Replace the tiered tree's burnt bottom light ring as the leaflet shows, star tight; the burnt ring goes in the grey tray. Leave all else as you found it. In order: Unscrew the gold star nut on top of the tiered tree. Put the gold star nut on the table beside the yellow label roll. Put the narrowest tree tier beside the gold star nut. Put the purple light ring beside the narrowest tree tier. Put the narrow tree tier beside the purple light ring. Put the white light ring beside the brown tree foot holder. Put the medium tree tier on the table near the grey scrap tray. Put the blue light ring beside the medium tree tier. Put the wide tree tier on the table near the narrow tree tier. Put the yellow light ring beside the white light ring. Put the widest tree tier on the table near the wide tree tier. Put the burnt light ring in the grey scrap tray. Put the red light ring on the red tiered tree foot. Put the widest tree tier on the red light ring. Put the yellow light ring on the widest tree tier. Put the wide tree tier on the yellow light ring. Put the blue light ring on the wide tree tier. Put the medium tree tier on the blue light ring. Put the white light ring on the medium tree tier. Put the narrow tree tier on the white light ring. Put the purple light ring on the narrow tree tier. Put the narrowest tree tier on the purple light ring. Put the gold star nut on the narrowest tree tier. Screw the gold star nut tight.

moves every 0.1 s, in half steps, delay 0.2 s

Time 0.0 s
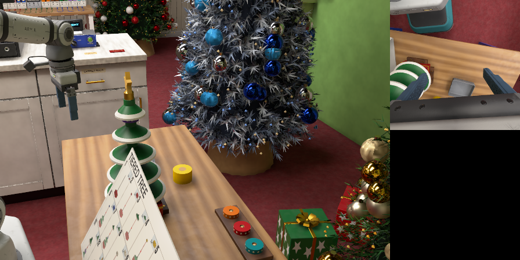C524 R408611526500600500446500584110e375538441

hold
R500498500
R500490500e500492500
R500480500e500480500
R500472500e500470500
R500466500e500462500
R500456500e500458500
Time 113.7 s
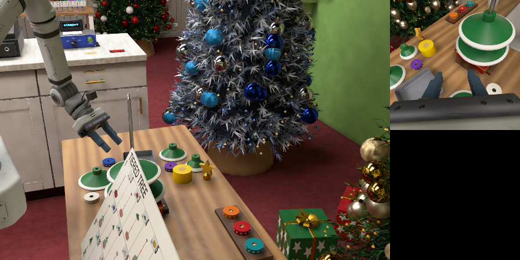C524 R440641529569564466456500410049e391517521

R537458406
R540464411
R546476417
R551496432
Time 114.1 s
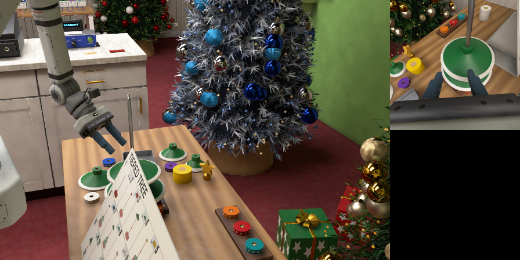C524 R447632509568565466456500410049e398505510

R551518453
R544526472
R533522485
R520512490
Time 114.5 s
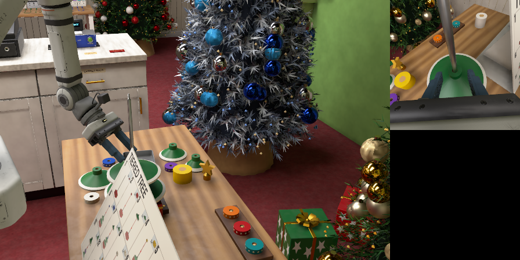C524 R457633496568565466455500410049e408502503

hold
hold
hold
hold
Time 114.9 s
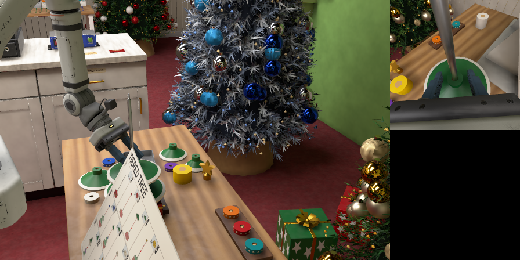C524 R461635494568564466455500410049e413505503

R500500500500500500460
R500500500500500500460
R500500500500500500460
R500500500500500500460
R500500500500500500466
hold
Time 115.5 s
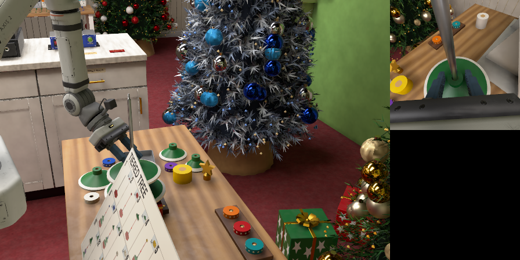C524 R461635494568564466455500410035e413505503

R500498500
R500484500
R499464498
R499434498
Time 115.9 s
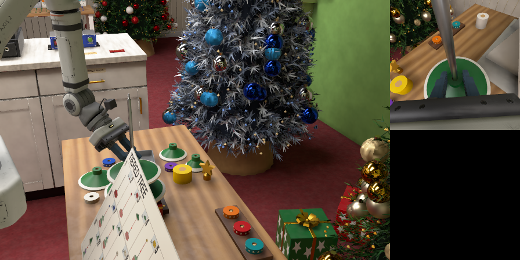C524 R461635494568564466455500410029e413505503

R500412500
R500398500
R499396498
R500396500
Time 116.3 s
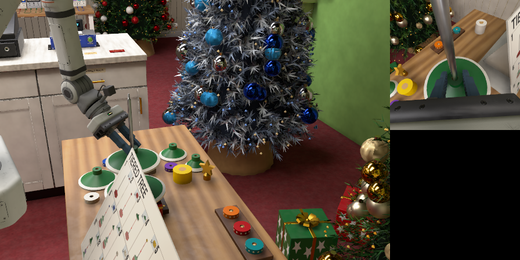C524 R461620494568565466456500410029e406491491

R500398500
R500398500
R500398500
R500396500
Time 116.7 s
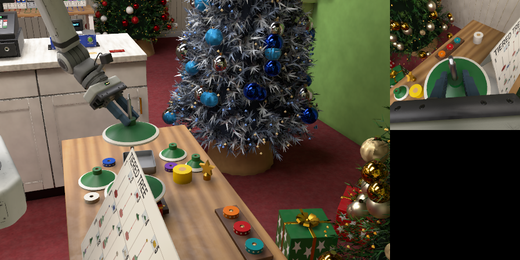C524 R461601494568565466456500410029e398481478

R500398500
R500404504
R498412513
R496436540
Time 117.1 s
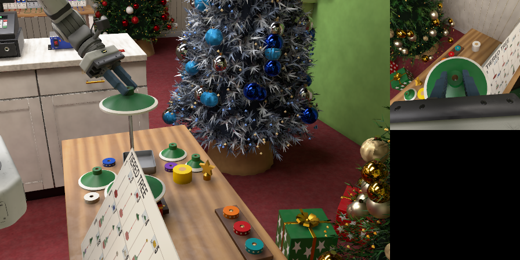C524 R461580494568564466456500410029e388474461

R492462568500498500500
R489488595
R486504606
R486528606
